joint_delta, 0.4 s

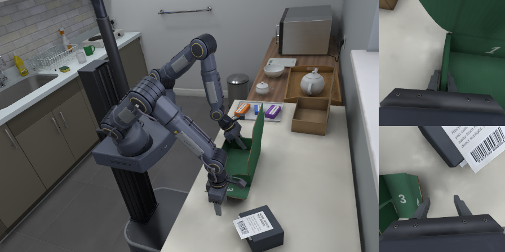R joints 7 48 -8 92 -23 38 6, 502 -289 61, 0 0 -100, 0 -100 0, 60. L joints -24 62 -20 116 25 -25 -9, 496 121 25, 54 2 -84, 4 -100 0, 15. Torso joints 580. Base. Camera 764 -940 899, -38 74 -55, 92 37 -14

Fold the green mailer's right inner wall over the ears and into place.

R477453545517547544505501 L507519506495496472507500 T499 B500500500
